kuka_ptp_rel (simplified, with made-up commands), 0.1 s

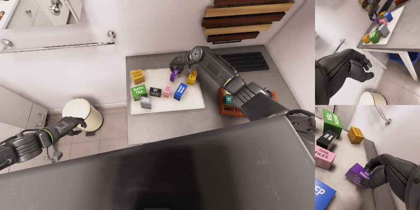R joints 33 31 -38 66 66 -51 -40, 579 -216 86, 0 0 -100, 70 72 0, 22, tips 13 22 104, 20 56 105, 5 57 105, -8 34 51, -18 33 46. L joints 4 88 -58 125 2 -12 57, 323 284 140, 8 -6 -99, -78 61 -10, 12, tips 13 -26 105, 20 -52 105, 6 -51 105, -9 -34 56, -18 -33 50. Torso joints 882. Base. Head -12 66. Camera 112 -11 729, 40 -8 -91, -20 -98 0

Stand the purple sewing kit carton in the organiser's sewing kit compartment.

R: PTP_REL {A1 -1.62, A2 3.05, A3 1.43, A4 5.15, A5 -0.12, A6 -0.99, A7 3.72}
R: GRIP(7.9)
R: SET_ring({ring_x 0.1, ring_y -0.1, ring_z -1.2})
R: SET_little({little_x -0.3, little_y 0.3, little_z -1.9})
L: PTP_REL {A1 -0.02, A2 0.01, A3 0.01, A4 0.03, A5 -0.06, A6 -0.03, A7 0.06}
L: GRIP(12.1)
